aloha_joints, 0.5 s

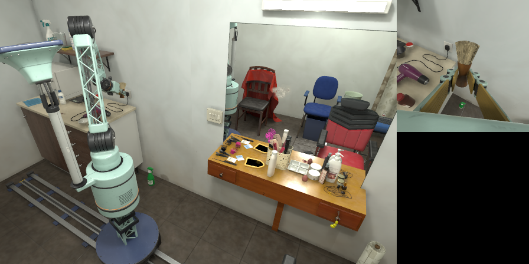R joints 32 15 138 41 -32 -21, 582 -477 1197, 45 -68 -58, -84 -55 -1, 30. Torso joints 148. Base. Camera -1245 479 1957, 59 -62 -51, -73 -69 -1
[0.554, 0.267, 2.401, 0.709, -0.552, -0.363, 0.17, 0.148, 0.000, 0.000, 0.000]

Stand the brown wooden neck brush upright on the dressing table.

[0.823, 0.236, 2.455, 0.454, -0.470, -0.241, 0.00, 0.148, 0.000, 0.000, 0.000]
